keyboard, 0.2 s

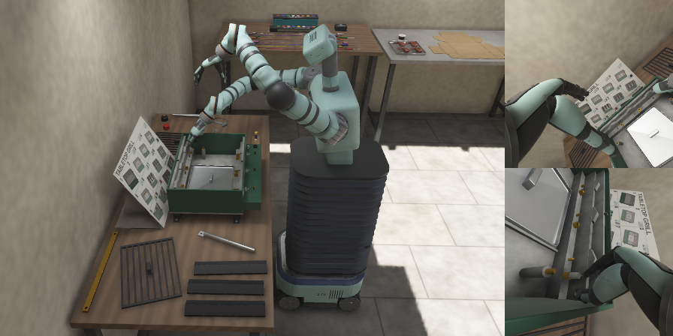R -261 1049 1620, -35 91 21, -57 -4 -82, 13, tips 13 22 104, 13 59 106, 5 37 62. L -145 668 1438, 0 100 0, 100 0 -2, 81, tips 13 10 103, 18 -89 104, 3 -90 105. Base. Camera 1176, 1 59 81, 100 -1 0

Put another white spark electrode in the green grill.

R> d1 r1 x1 index 0 -2 -1 L> d1 r1
